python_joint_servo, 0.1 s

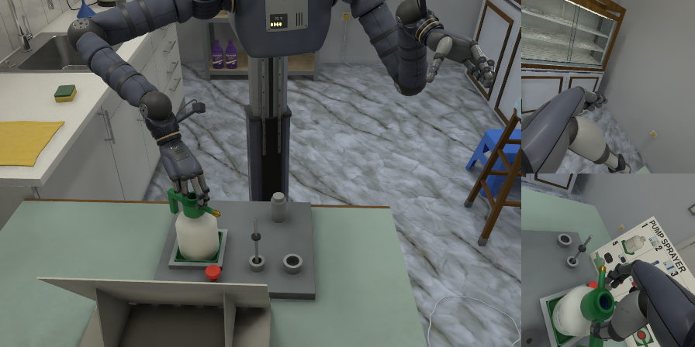R joints 49 76 -70 108 64 -39 16, 499 -339 217, 0 -1 -100, 92 39 -1, 66, tips 15 6 124, 24 87 125, 6 88 125, -10 41 66, -22 39 59. L joints 28 25 -11 131 -2 -91 94, 578 254 480, 78 -36 -52, -48 -87 -12, 96, tips 15 12 123, 21 -106 124, 4 -106 125, -13 -107 122, -28 -104 102. Torso joints 902. Base. Camera 1365 -366 899, -79 18 -59, 23 97 -2
right.servo_j([0.854, 1.319, -1.219, 1.893, 1.121, -0.675, 0.277])
right.gripper.move(0.066)
right.move_thumb(0.015, 0.006, 0.124)
right.move_index(0.024, 0.087, 0.125)
right.move_middle(0.006, 0.088, 0.125)
right.move_ring(-0.010, 0.041, 0.066)
right.move_little(-0.022, 0.039, 0.059)
left.servo_j([0.496, 0.431, -0.189, 2.294, -0.030, -1.596, 1.633])
left.gripper.move(0.096)
left.move_thumb(0.015, 0.012, 0.123)
left.move_index(0.021, -0.106, 0.124)
left.move_middle(0.004, -0.106, 0.125)
left.move_ring(-0.013, -0.107, 0.122)
left.move_little(-0.028, -0.104, 0.102)
torso.move(0.902)
base.move(0.000, 0.000, 0.000)

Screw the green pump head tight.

right.servo_j([0.886, 1.304, -1.225, 1.783, 1.527, -0.672, -0.316])
right.gripper.move(0.067)
right.move_ring(-0.010, 0.041, 0.065)
right.move_little(-0.021, 0.039, 0.058)
left.servo_j([0.496, 0.431, -0.189, 2.292, -0.030, -1.594, 1.633])
